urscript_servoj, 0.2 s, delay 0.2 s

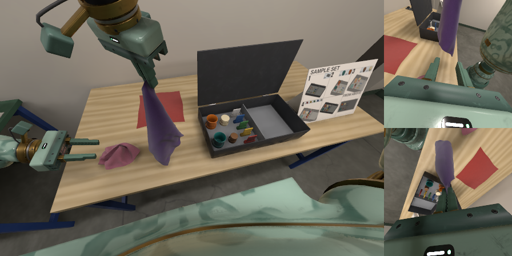R joints 151 0 -119 96 -70 85 -87, 395 14 425, 18 -11 -98, 71 71 5, 2. L joints 77 78 -100 102 -39 69 -127, 377 253 222, -3 -94 -35, -100 3 1, 40. Torso joints 379. Base. Head -14 55. Camera 122 -17 605, 56 -14 -82, -24 -97 0
servoj([2.6279, -0.0006, -2.0772, 1.6699, -1.2156, 1.4914, -1.5121]) # right
rq_move(251) # right
servoj([1.3450, 1.3550, -1.7392, 1.7857, -0.6761, 1.2062, -2.2165]) # left
rq_move(163) # left
set_torso([0.379])
set_base([0.000, 0.000, 0.0000])
set_head([-0.2418, 0.9607])

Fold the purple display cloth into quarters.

servoj([2.6423, 0.0000, -2.0667, 1.7061, -1.2640, 1.4472, -1.6947]) # right
rq_move(255) # right
servoj([1.3464, 1.3561, -1.7386, 1.7877, -0.6768, 1.2057, -2.2143]) # left
set_base([0.000, 0.000, -0.0001])
